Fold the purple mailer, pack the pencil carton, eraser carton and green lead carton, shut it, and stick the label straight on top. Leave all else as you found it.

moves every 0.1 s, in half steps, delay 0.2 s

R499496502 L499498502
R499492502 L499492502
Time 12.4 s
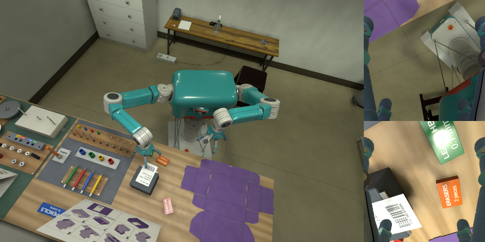C558 R471741345500600500600500505126t500427623i572500623m500572623r428500623e425701399 L558717359500600500400500494126t500573623i573500623m500427623r427500623e624677385

R501480503e499502496 L501480503e499496496
R501466503498500499500e498496493 L501464504498500499500e500486494
R499454502e499482496 L501452504e499474497
R499444504e502478494 L499446504e496468501
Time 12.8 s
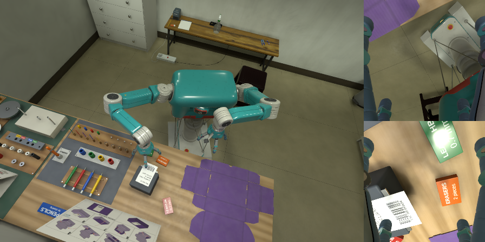C558 R471737345500600499600500505126t500427623i572500623m500572623r428500623e425701399 L558713359500600500400500494126t500573623i573500623m500427623r427500623e624675385

R501444503e505476493 L499446502e495466502
R499450502e504472495 L499448502e495466502
R499454502e503472497 L501454503e497466501
R499454502e503470497 L499456502e499464502
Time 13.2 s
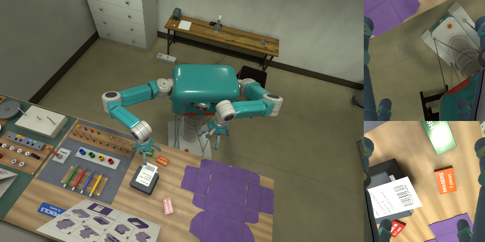C558 R471726345500600499600500505126t500427623i572500623m500572623r428500623e426695397 L558701359501600500400501494126t500573623i573500623m500427623r427500623e623668385

R502454501e504470495 L500456500e497462503
R502456501e503470497 L500456500e497464501
R500456500e504472495 L500454500e497464501
R499456502e504474495 L500454500e497464501
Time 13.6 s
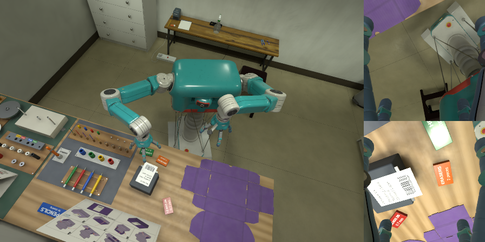C558 R471717345500600499600500505126t500427623i572500623m500572623r428500623e427688397 L558692359501600500400501494126t500573623i573500623m500427623r427500623e622660386

R499462502e504476495 L499462502e501468498
R500476500e503486497 L501478503e503480497
Re502502494 L500490500502500501500e501496496
L500496500
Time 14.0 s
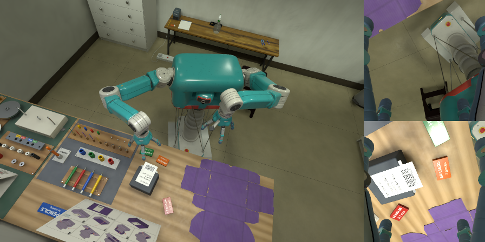C558 R471709345500600499600500505126t500427623i572500623m500572623r428500623e428683396 L558685359501600500400501494126t500573623i573500623m500427623r427500623e622653385

hold
R501494504500500500500
hold
R499496502 B500500501
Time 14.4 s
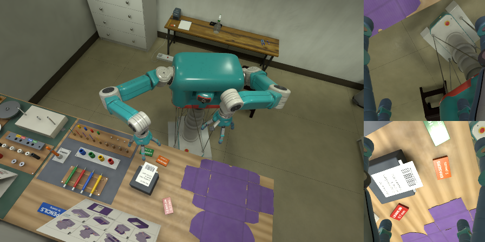C558 R471710345500600500600500505126t500427623i572500623m500572623r428500623e428684395 L558685359500600501400500494126t500573623i573500623m500427623r427500623e622654385

B498500507
B496500518
L501496504 B493500531
R503496503 B490501542
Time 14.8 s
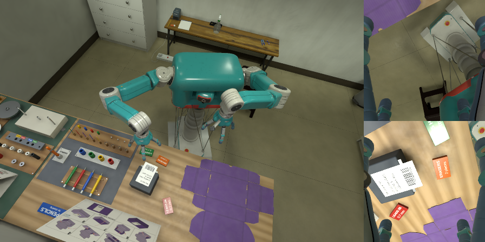C558 R473710344500600500600500507126t500427623i572500623m500572623r428500623e429684394 L560685359500600501400500492126t500573623i573500623m500427623r427500623e623654387

L501498503 B488502552
R503498499 B486503563
L502498501 B484505572
L502498501 B483506582
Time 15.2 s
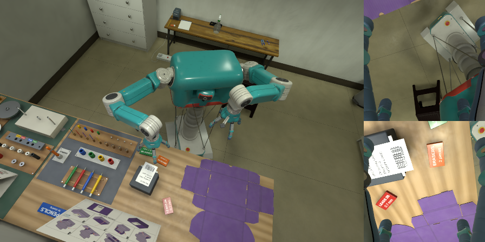C558 R487709339500600500598500520126t500427623i572500623m500572623r428500623e437684382 L571685366500600501402500479126t500573623i573500623m500427623r427500623e630654401

B482508592
R502496501 B482509599
L502498501 B483511604
R502498501 L502498501500498500500 B484513603
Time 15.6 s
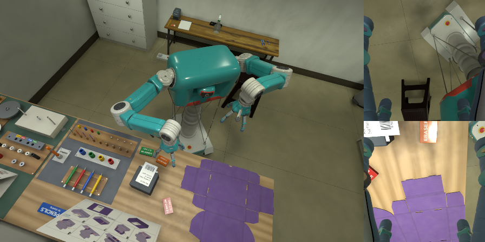C558 R508709335500600500593500538126t500427623i572500623m500572623r428500623e451684369 L586685378500600501408500462126t500573623i573500623m500427623r427500623e638654423

B485515599
B485517594
B487519586
B489522576
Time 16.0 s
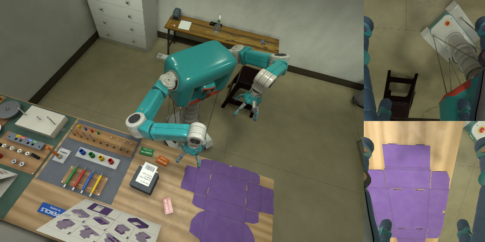C558 R533709334500600500583500556126t500427623i572500623m500572623r428500623e470685355 L600685392500600501418500443126t500573623i573500623m500427623r427500623e642654447

B491524563
R498498499 B493526547
L496496499 B496527531
R498498499 L500496500500502500500 B500529514
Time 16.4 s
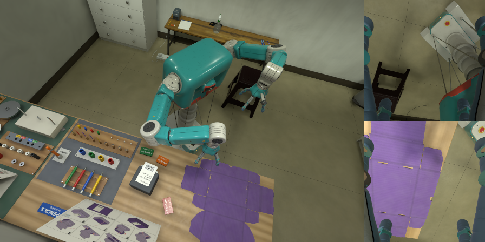C558 R552709335500600500574500568126t500427623i572500623m500572623r428500623e486684346 L610685402500600501428500431126t500573623i573500623m500427623r427500623e642654463

L499498497 B507530502
R498498499 B517531488
B526530478
B535530478
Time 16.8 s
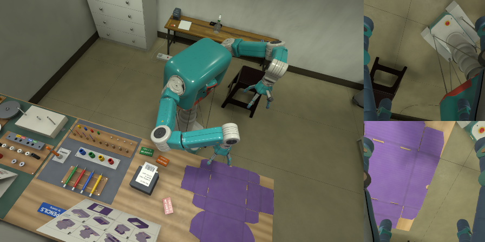C558 R564709333500600500569500572126t500427623i572500623m500572623r428500623e497684339 L617685403500600501431500427126t500573623i573500623m500427623r427500623e646654466

B543529477
B550528477
B556527477
B562526477
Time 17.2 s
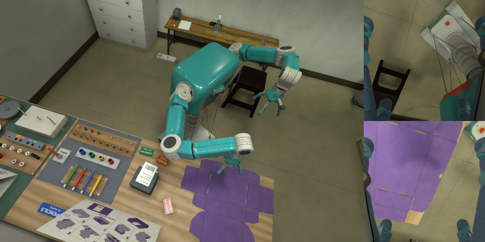C558 R577709320501600500569500572126t500427623i572500623m500572623r428500623e511684327 L631685390500600501431500427126t500573623i573500623m500427623r427500623e659654453

B565524477
B567523477
B567522477
B567521477
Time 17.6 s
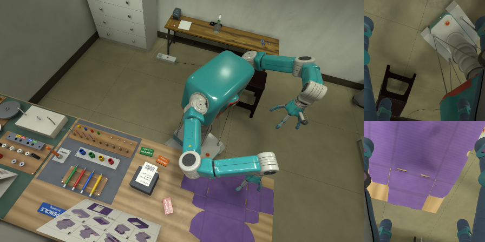C558 R598710300500600500569500572126t500427623i572500623m500572623r428500623e532684307 L652685370500600501432500427126t500573623i573500623m500427623r427500623e680654433

R497496503 B565520477
B560519477
B555518477
B548517477
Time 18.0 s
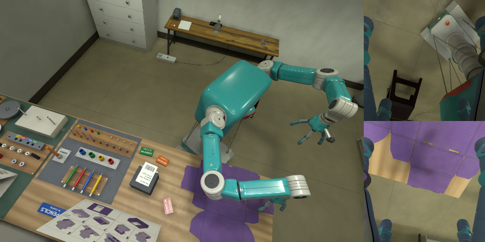C558 R619710281500600500569500572126t500427623i572500623m500572623r428500623e552684288 L672685351500600501432500427126t500573623i573500623m500427623r427500623e700654414

B540516476
B532516476
B523516476
L495496502 B512516476
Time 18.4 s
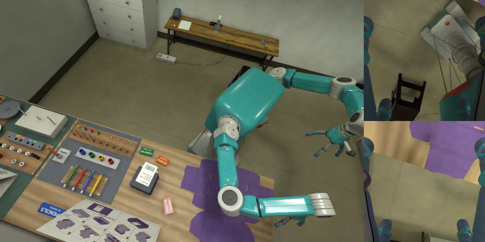C558 R632710268500600500569500572126t500427623i572500623m500572623r428500623e565684276 L685685339500600501432500427126t500573623i573500623m500427623r427500623e713654402

R495496502 B503516475
B498515478
L497496503 B496513482
B496512478
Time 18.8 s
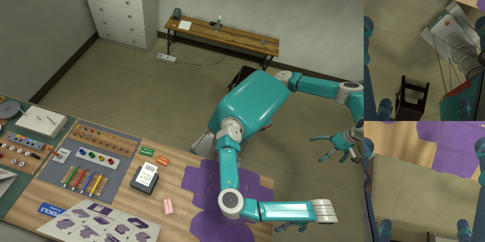C558 R626709266500600500573500568126t500427623i572500623m500572623r428500623e561684277 L683685333500600501428500431126t500573623i573500623m500427623r427500623e715654395

B495512470
B493511461
L495496502 B492509457
B492506454
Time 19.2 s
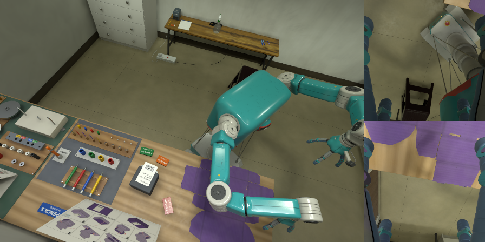C558 R611710268500600500580500561126t500427623i572500623m500572623r428500623e547684285 L675685329500600501421500439126t500573623i573500623m500427623r427500623e713654387

R500498500 B492505443
B492504434
L496498501 B492501429
B492499425
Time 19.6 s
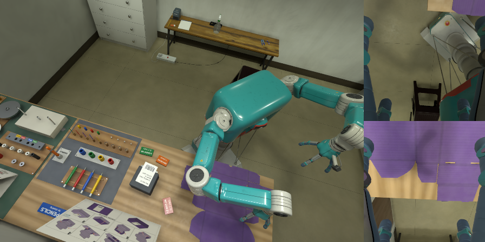C558 R587710274500600500588500547126t500427623i572500623m500572623r428500623e527684302 L660685323500600501412500453126t500573623i573500623m500427623r427500623e707654374

R500498500 L501498498 B492497419
B492494416
B493491415
R500498500 L500498500 B493489412
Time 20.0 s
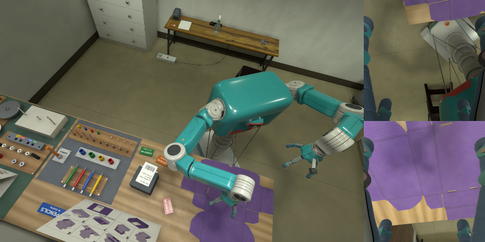C558 R558709288500600500596500526126t500427623i572500623m500572623r428500623e505684328 L640685320500600501404500473126t500573623i573500623m500427623r427500623e697654359

B493487412
B493484413
B493481418
B492478425
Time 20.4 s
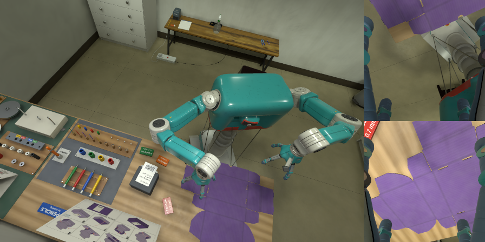C558 R530709308500600499600500502126t500427623i572500623m500572623r428500623e488684359 L617685319500600501400500497126t500573623i573500623m500427623r427500623e682654344

B491476429
R500496500 B491473432
B492471437
B492468445
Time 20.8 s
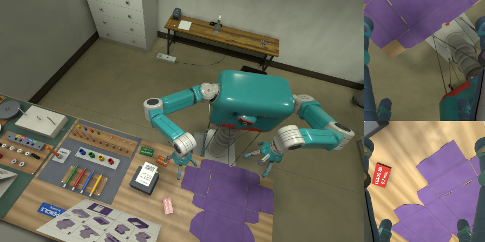C558 R511709328500600499599500483126t500427623i572500623m500572623r428500623e480684386 L600685322500600501401500516126t500573623i573500623m500427623r427500623e668654334

B493466458
B493464467
R500496500 B494463474
B495462481
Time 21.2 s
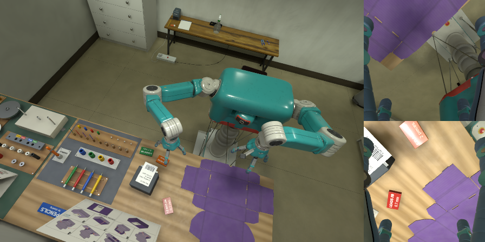C558 R501709342500600500596500471126t500427623i572500623m500572623r428500623e478684404 L588685325501600501404500528126t500573623i573500623m500427623r427500623e657654329

L503496503
hold
hold
R502498501
